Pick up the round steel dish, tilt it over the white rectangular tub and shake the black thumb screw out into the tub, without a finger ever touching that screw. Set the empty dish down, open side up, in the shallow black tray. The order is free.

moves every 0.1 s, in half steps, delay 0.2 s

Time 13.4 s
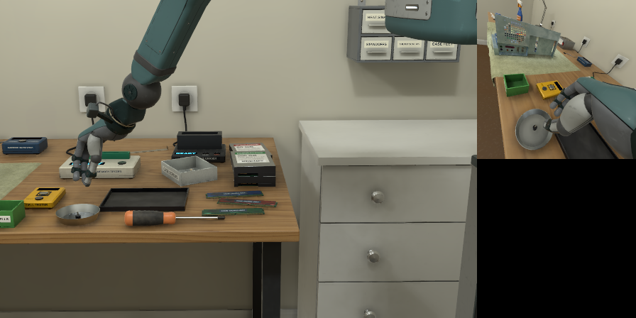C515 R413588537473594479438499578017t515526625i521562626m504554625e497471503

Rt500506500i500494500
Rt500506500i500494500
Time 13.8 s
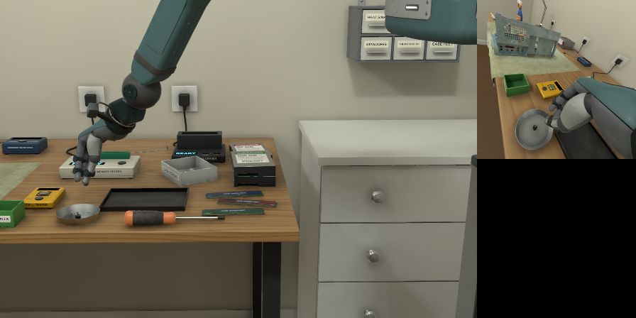C515 R413588537473594479438499578004t515533625i521554626m504551625e497471503

R500502498t500483500i500522499m500527501
R500504496t500471500i500535500m500531501
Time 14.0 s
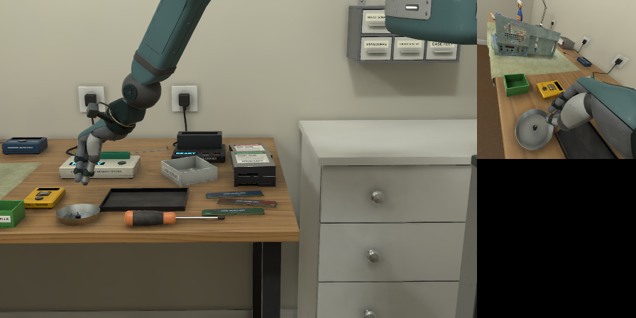C515 R413588537473594479438499578002t515535625i521553626m504553625e497471503

R498508494t500464500i500535501m500537500
R496510494500498500500t500469499i500531499m500529500
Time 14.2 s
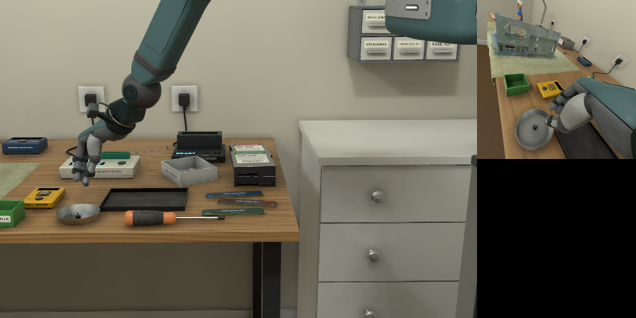C515 R413589537473594479438500578037t515521625i521572626m504574627e497471503

R496512490t500480498i500519498m500523498
R496514488500498500500t500490497i500512497
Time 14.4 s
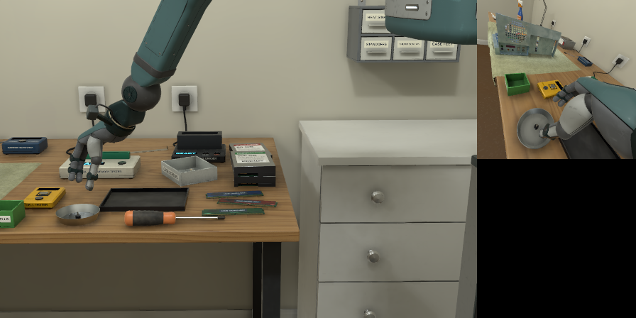C515 R413590536473594479437500578081t515498625i521594627m504595627e497473503

R496514488500498500500t500496499m500505499
R496516490
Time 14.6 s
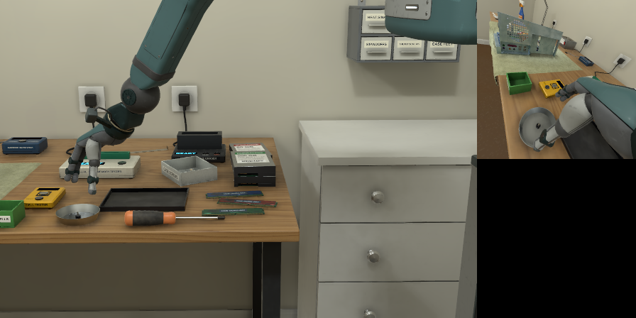C515 R412591535473594478437500577096t515490624i521603625m504605625e497474502

R496516490500498500500
R496516490500498498500
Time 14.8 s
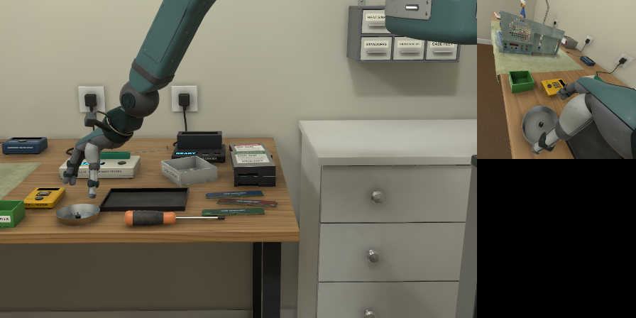C515 R412593534473594478436500577096t515488623i521606624m504606625e497476502

R496518492
R496520494500498500500
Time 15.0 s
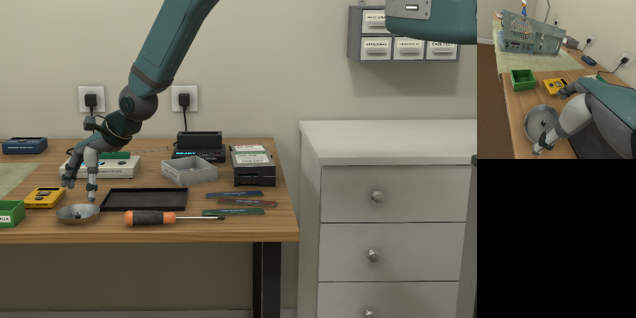C515 R412595533474594478435500576096t515488623i521606624m504606625e497478501

R500524496
R500524498
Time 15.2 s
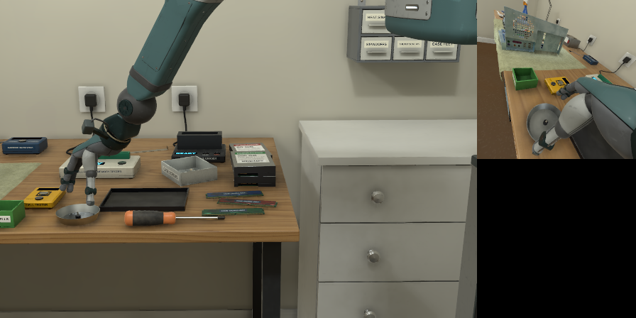C515 R411597532474594478435500576096t515488623i521606624m504606625e497480501

R500528500
R500526500
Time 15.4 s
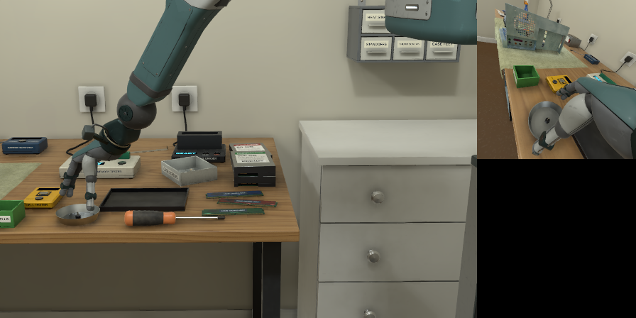C515 R411599532474594478435500576096t515488623i521606624m504606625e498483500

R500524500
R500520500
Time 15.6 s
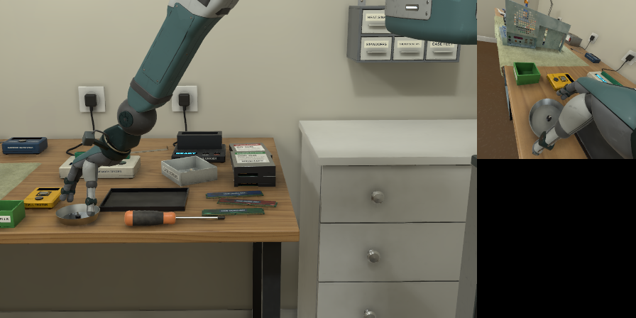C515 R411602532474594478435500576096t515488623i521606624m504606625e498487500

R500514500
R502510500
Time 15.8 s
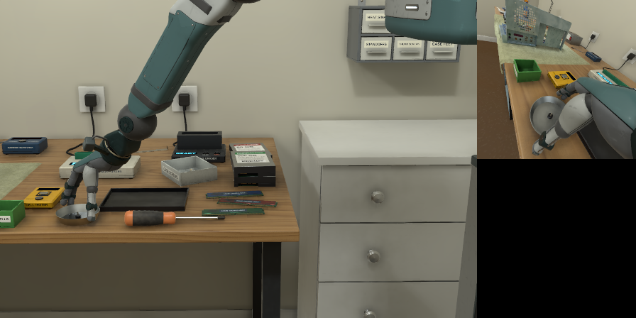C515 R411604532474594478435500576096t515488623i521606624m504606625e499490499

hold
hold
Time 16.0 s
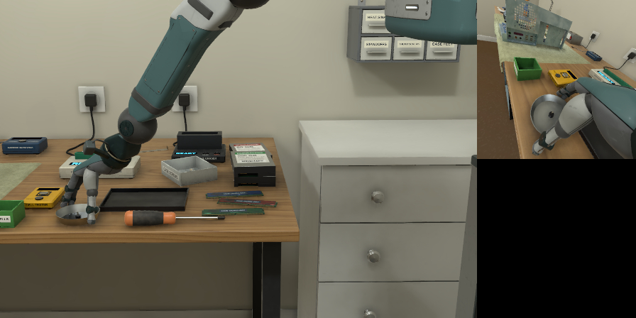C515 R411605532474594478435500576096t515488623i521606624m504606625e499491499

hold
R500502500t500504501i500491501m499495500
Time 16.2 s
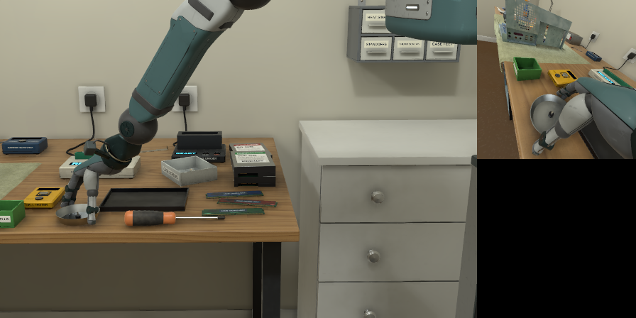C515 R411605532474594478435500576096t515488623i521606624m505606625e500491499

R500500500
Rt500508501i500492501m499495500
Rt500507500i500494500m500494500
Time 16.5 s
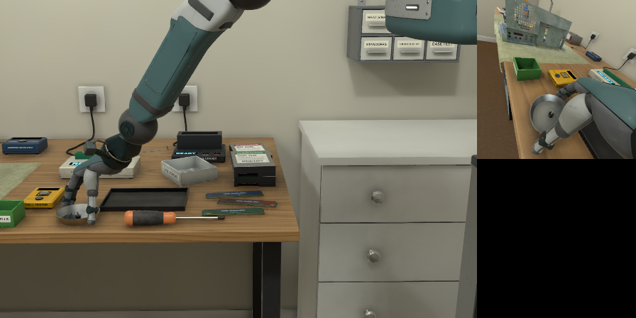C515 R411605532474594478435500576095t515491624i521599625m504604625e500491499

Rt500501500i500499500m500494500
Rm500494500
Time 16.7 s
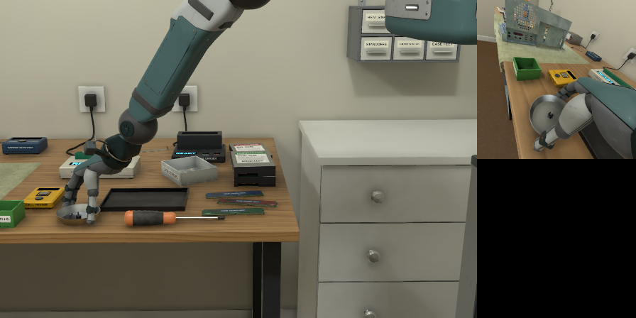C515 R411605532474594478435500576091t515494624i521598625m504602625e500491499

Rm500494501
R500500498m500494501
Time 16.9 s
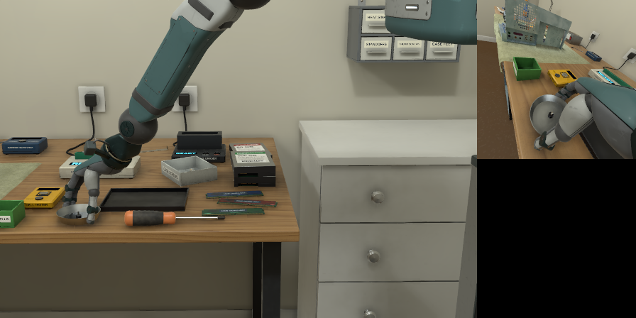C515 R411605532474594478435500576091t515492624i521598625m504599625e500491499

Rm500494501
hold
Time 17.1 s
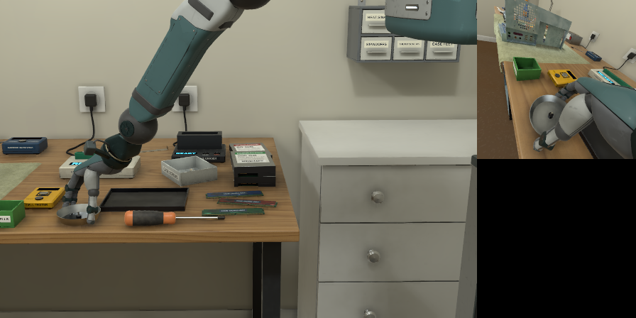C515 R411605532474594478435500576090t515492624i521598625m505596625e500491499

Rm500495500
hold
Rm499495500
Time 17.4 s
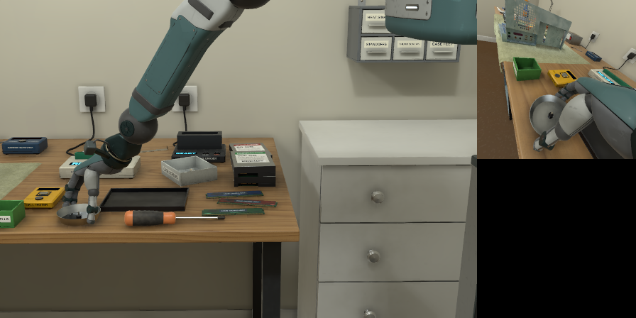C515 R411605532474594478435500576088t515492624i521598625m505593625e499491499

Rm499495500
Rt500504501i500497501m499500500
Rt500510502i500493501m500499500
Rt500516503i500490502m500497500
Rt500518502i500488501m500495500
Rm500494500
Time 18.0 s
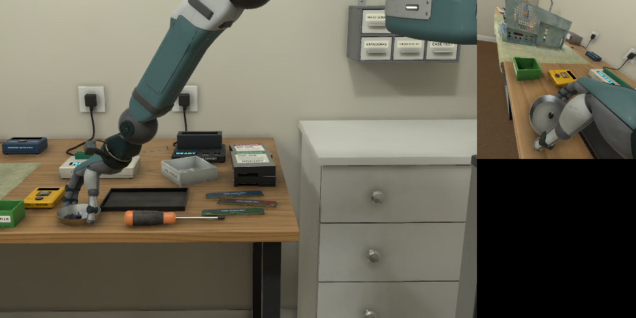C515 R412605532474594478435500576086t515493624i521596625m504592625e499491499

Rt500516502
hold
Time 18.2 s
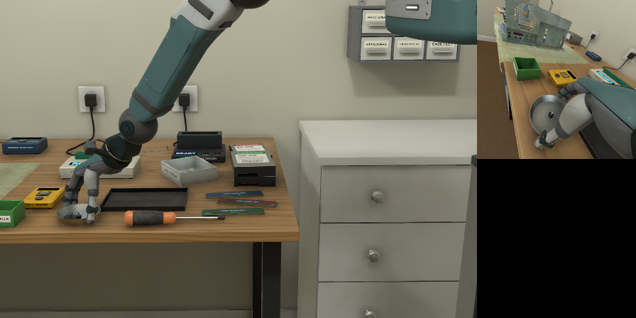C515 R412605532474594478435500576084t515495624i521596625m504592625e499491499

R500500498
R500498498
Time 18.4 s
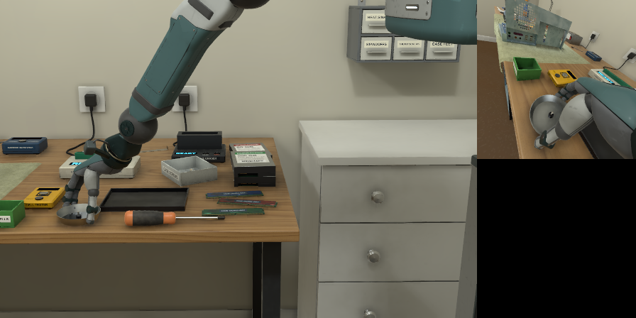C515 R411605532474594478435500576084t515495624i521596625m505592625e499491499

R500494500
R498488500
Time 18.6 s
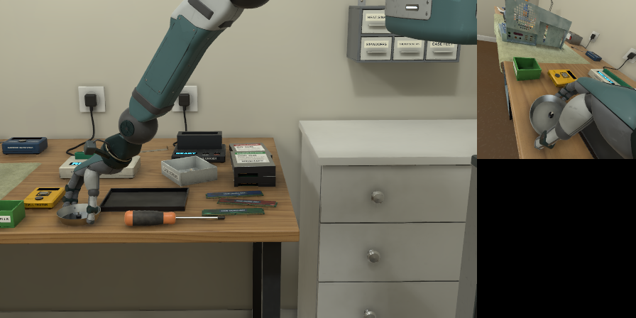C515 R412605532474594478435500576084t515494624i521596625m505591625e499490499

R498476500
R500468500
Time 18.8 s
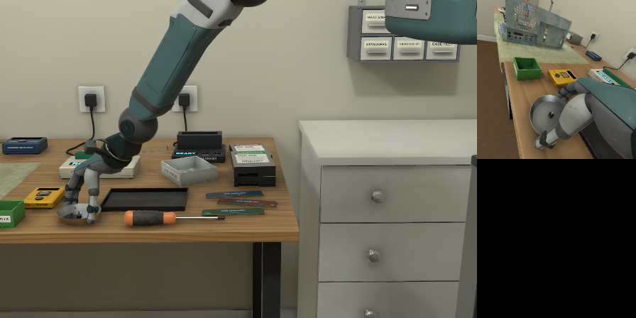C515 R411604532474594478435500576084t515494624i521596625m504591625e499489500

R502456506
R508448510500502500500
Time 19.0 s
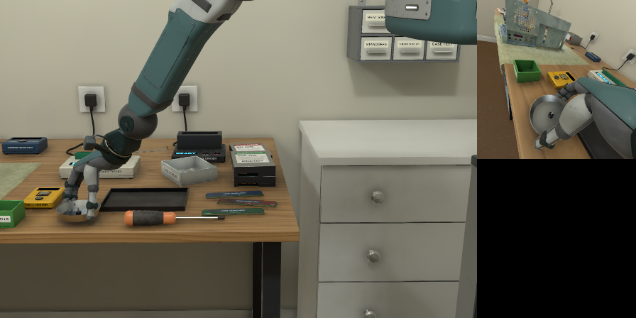C515 R411601532474594478435500576082t515495624i521594625m504591625e498485500

R510448514
R512452516500504500500
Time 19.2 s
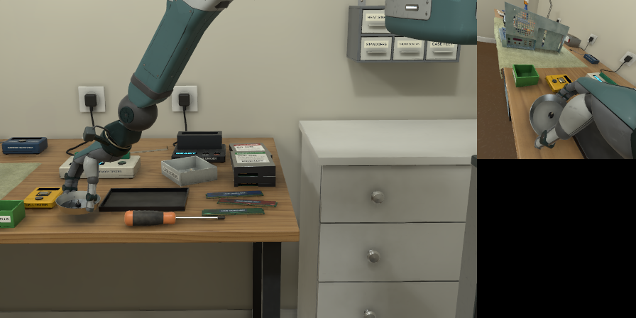C515 R412596533474594478435500576082t515495624i521594625m504591625e497479501

R510466514t502516502i499490501
R506478510
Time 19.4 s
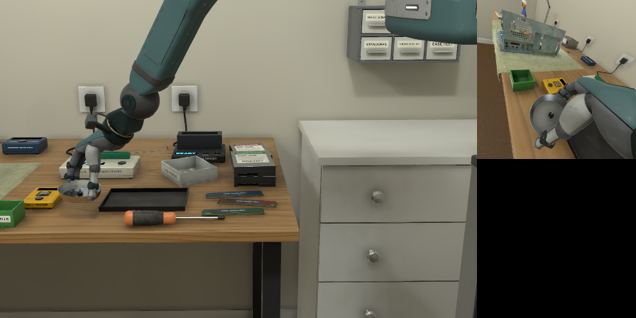C515 R413591535473594478436500577082t515495624i521594625m504591625e497473502

R504490504
hold
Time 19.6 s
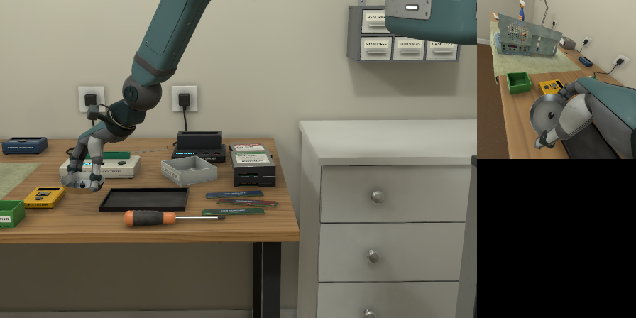C515 R414588536473594479437500577082t515495625i521594625m504591625e497470503

hold
hold
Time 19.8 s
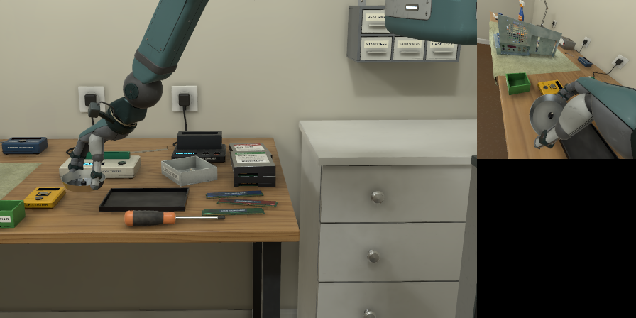C515 R414588536473594479437500577082t516495625i521594625m504591625e497469503

R506498508500502500500
R514498518500504498500
R525498533500506498500
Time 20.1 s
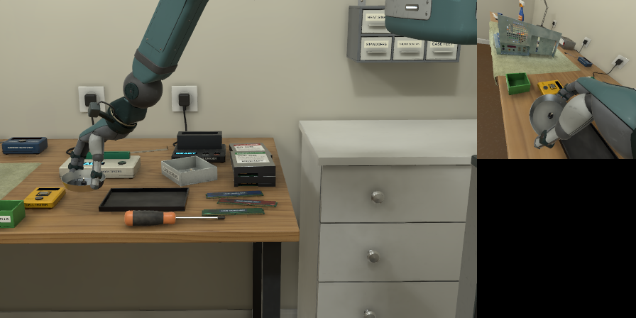C515 R415588536473594479437500578082t516495625i521594625m504591625e497469503

R537500547500508496500
R551500565500510494500
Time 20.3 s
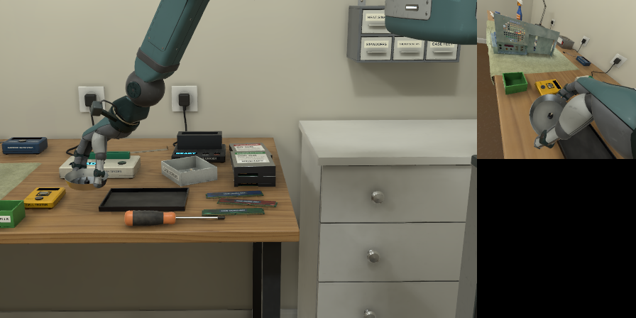C515 R417587539474594479439500579082t516495625i521594625m504591625e498468505

R560500577500512494500
R566500585500514494500t500516502
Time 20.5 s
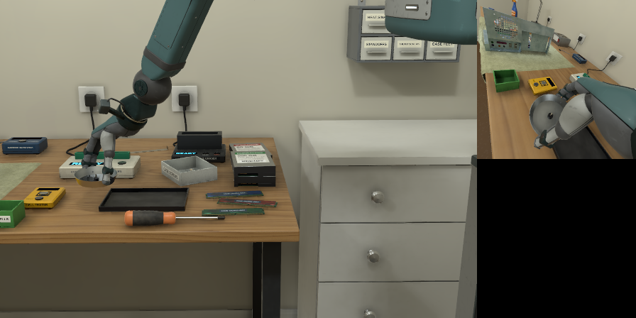C515 R422588546475595480441501581082t516495625i521594625m504591625e500467508

R568500589500514494500
R568498589498514494500
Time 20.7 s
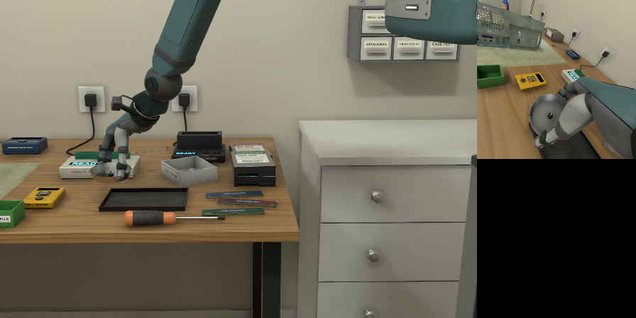C515 R429588554476595481446503584082t516495625i521594625m504591625e503466513

R570500589498516492500
R570498587500514492500
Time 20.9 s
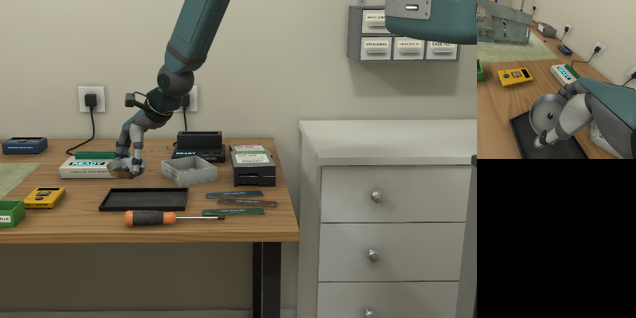C515 R436588563477596482450504587082t515495625i521594625m504591625e506466518

R568500585502510492500
R560498577506502490500
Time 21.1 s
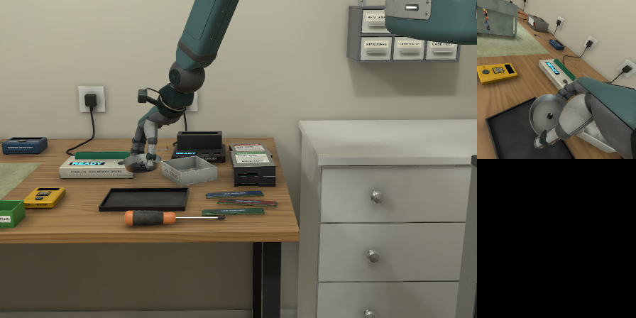C515 R443588572479596483455506589082t515495625i521594625m504591625e510466522

R555500569510492486500
R545498559514482484500
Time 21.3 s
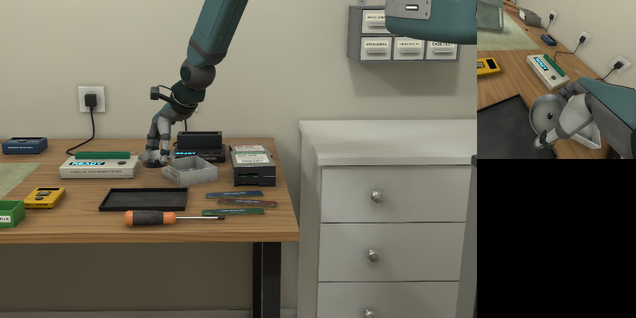C515 R450588581481597485456506590082t515495625i521594625m504591625e513466526

R539500551518474480500
R533498545520468478500
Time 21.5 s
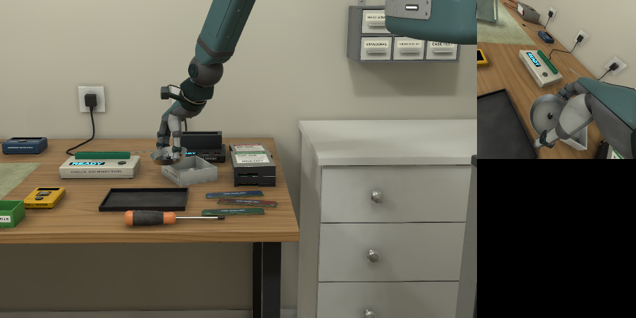C515 R455588587488599488451504587082t515495625i521594625m504591625e516467528

R531500539522464476500
R529500537522462476500
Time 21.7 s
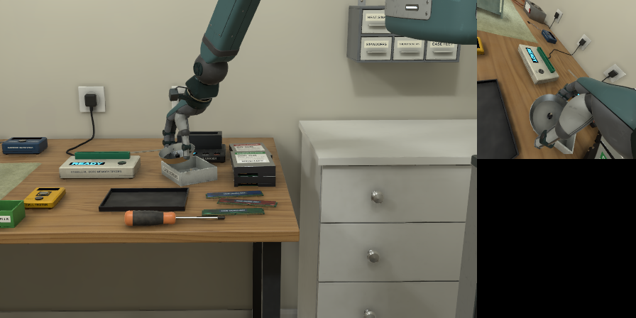C515 R459588592496600494442503581082t515495625i521594625m504591625e518468530

R527500535522462476500
R527500537522462476500
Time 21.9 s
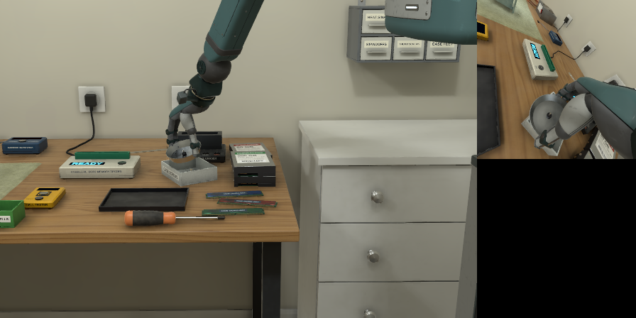C515 R462588596505600502431502572082t515495625i521594625m504591625e519469531

R527500535522464476500
R523500528518468480500t499516502
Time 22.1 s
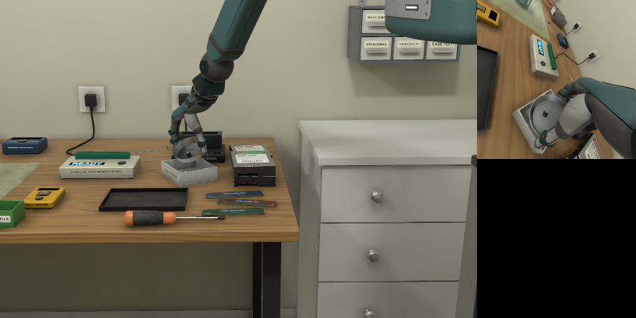C515 R465588600513599512422503562082t515495625i521594625m504591625e521470532

R520500522514476484500
R516502516510484488500
